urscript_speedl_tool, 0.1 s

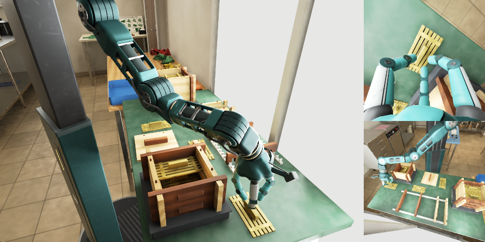R 182 497 415, 3 99 -11, -96 0 -29, 26, tips 0 -28 152, 15 9 152, -16 9 152. Base. Camera 562, -1 50 86, 100 2 0

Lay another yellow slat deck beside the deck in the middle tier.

speedl(in_tool([-0.002, 0.000, 0.014, 0.00, 0.00, 0.00]), a=5)
rq_move(210)
set_thumb([0.000, 0.000, 0.000])
set_index([0.000, 0.000, 0.000])
set_middle([0.000, 0.000, 0.000])
set_base([0.000, 0.000, 0.00])
